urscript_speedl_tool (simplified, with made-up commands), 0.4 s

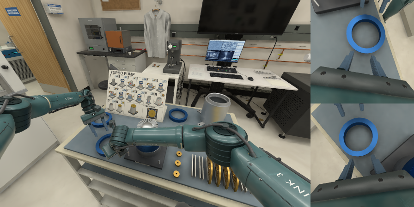R -184 495 332, -33 88 34, 72 0 70, 50. L -296 494 448, 32 89 -33, -72 0 -69, 50. Base. Head 11 34. Camera 548, 0 57 82, 100 0 0

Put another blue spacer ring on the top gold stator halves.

right: speedl(in_tool([-0.015, -0.001, 0.046, 0.00, 0.00, 0.00]), a=5)
right: rq_move(138)
left: speedl(in_tool([-0.020, 0.001, 0.044, 0.00, 0.00, 0.00]), a=5)
left: rq_move(139)
set_base([0.000, 0.000, 0.000])
set_head([0.00, 0.00])
